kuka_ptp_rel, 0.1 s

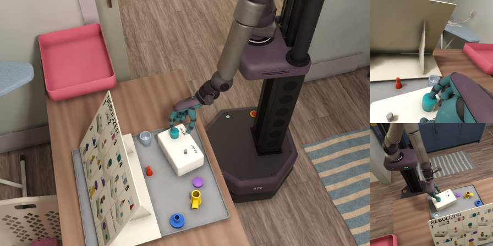R joints -65 40 -13 124 56 -31 27, 402 324 119, 21 43 -88, 94 -34 6, 24, tips 15 19 124, 17 73 124, 6 44 74, -10 40 66, -21 39 60. Torso joints 733. Base. Camera 488 1184 1345, -7 -58 -81, -99 13 -1

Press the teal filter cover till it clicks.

PTP_REL {A1 -0.13, A2 -0.36, A3 -0.18, A4 0.07, A5 0.33, A6 0.25, A7 -0.42}
GRIP(28.2)
SET_thumb({thumb_x -0.2, thumb_y -4.1, thumb_z 0.0})
SET_index({index_x -1.0, index_y 4.5, index_z -0.4})
